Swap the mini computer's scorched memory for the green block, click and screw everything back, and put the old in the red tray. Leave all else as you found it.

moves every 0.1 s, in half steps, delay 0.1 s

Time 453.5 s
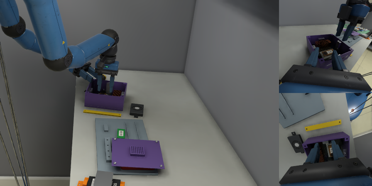C523 R482663624500600499400500506040e445605554 L470664654579526444442501419044e382606635

R486510569
R492510540
R500506516
hold
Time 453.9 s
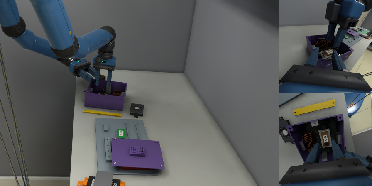C523 R479665640500600499400500507040e448599567 L470664654579526444442501419044e382606634

hold
hold
hold
hold
hold
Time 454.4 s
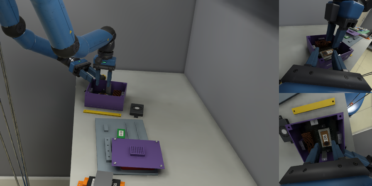C523 R479665640500600500400500507040e448599567 L470664654579526444442501419044e382606635

R501524503
R501548503500498500500
R499558502
R502554501
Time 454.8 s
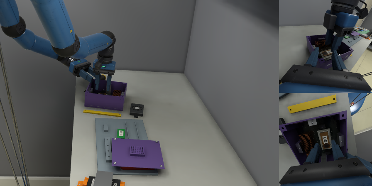C523 R479672640500600500400500506040e448599568 L470664654579526444442501419044e382606635

R502542501
R502528501
R500516500
hold
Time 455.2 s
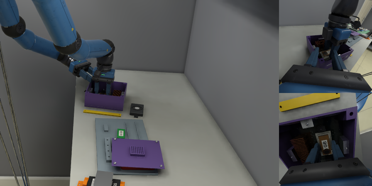C523 R479680640500600500400500506040e449597570 L470664654579526444442501419044e382606635

hold
R502500501500500500460
hold
hold
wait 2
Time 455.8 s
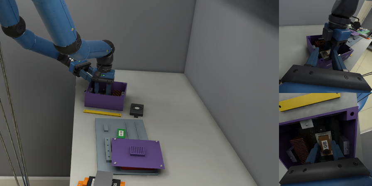C523 R479680640500600500400500506035e449597570 L470664654579526444442501419044e382606635

hold
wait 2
R501494503
R501486503
R501480503
